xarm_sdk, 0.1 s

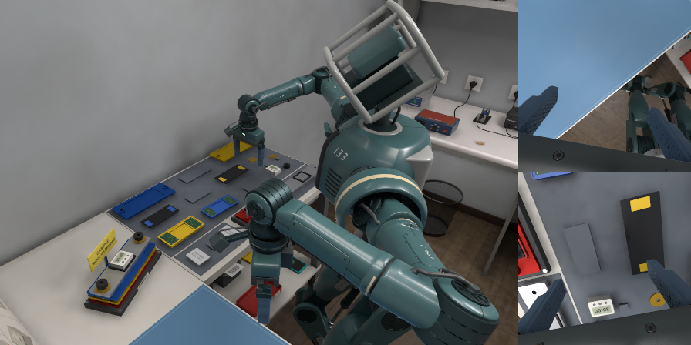R 383 -385 103, 0 0 -100, 82 -57 0, 100. L 274 370 260, 0 0 -100, 0 -100 0, 110. Base. Camera 254 885 849, 6 -84 -54, -100 -8 2
right.set_servo_cartesian([383.2, -384.9, 102.9, -179.9, 0.3, 55.2])
right.set_gripper_position(777)
left.set_servo_cartesian([273.6, 370.1, 259.6, 179.9, 0.0, 0.1])
left.set_gripper_position(850)
base.move(0.0, 0.0, 0.0)

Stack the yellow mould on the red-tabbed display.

right.set_servo_cartesian([404.2, -435.2, 101.9, -180.2, 0.5, 55.3])
left.set_servo_cartesian([273.5, 370.1, 259.6, 180.0, 0.0, 0.1])
